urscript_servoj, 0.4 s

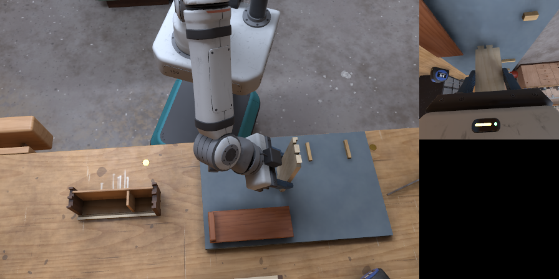R joints -23 25 112 56 57 -126, 444 337 99, -26 65 -71, -93 -37 0, 59. Torso joints 465. Camera 745 256 869, -39 -13 -91, -30 95 0
servoj([-0.4101, 0.4298, 1.9619, 0.9814, 1.0029, -2.1978])
rq_move(118)
set_torso([0.465])

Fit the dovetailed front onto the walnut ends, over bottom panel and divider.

servoj([-0.3828, 0.3753, 1.9439, 0.9386, 1.0568, -1.9807])
rq_move(141)
